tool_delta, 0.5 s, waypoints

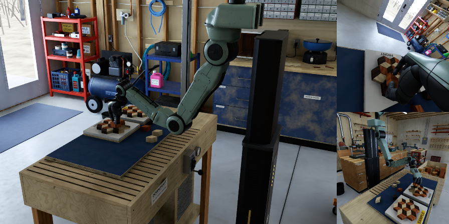R -292 737 1766, -1 100 -2, -45 2 89, 13, tips 23 34 129, 23 78 131, 8 54 76, -13 52 67. Base. Camera 827, 0 36 93, 100 0 0

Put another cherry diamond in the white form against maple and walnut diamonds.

R476510502500500484487t500507497i501492496m500499501r500500500 B500500500
